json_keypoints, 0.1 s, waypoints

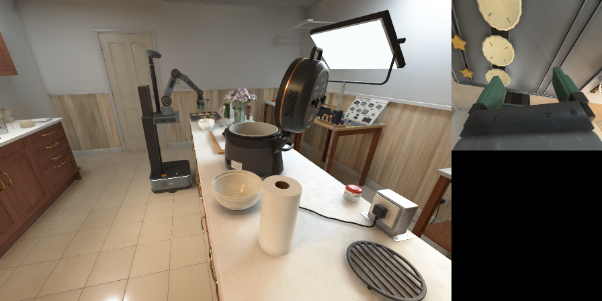R 455 42 104, 0 -1 -100, 40 -92 1, 87. Base. Camera 204 -2320 545, 21 89 -40, 97 -24 -1
{"arm": {"points": [454.3, 42.8, 224.2, 433.2, 90.9, 103.9, 476.0, -6.8, 104.6]}, "base": [0.0, 0.0, 0.000]}

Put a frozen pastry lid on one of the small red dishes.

{"arm": {"points": [452.9, 101.3, 191.2, 439.8, 153.2, 71.3, 467.4, 50.1, 71.1]}, "base": [0.3, 0.0, 0.000]}
